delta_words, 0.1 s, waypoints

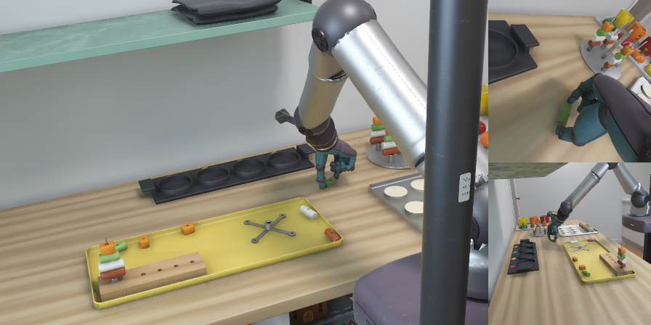R 147 659 1321, -10 99 9, 67 0 74, 27, tips 15 18 125, 15 76 126, 6 44 74, -10 41 66, -21 39 59. Base. Camera 1498, -4 41 91, 100 9 0

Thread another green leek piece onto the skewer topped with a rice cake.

R down 1 tipaway 0 close 1t500500500i500500500m499500500r500500499l499500499 B499500500
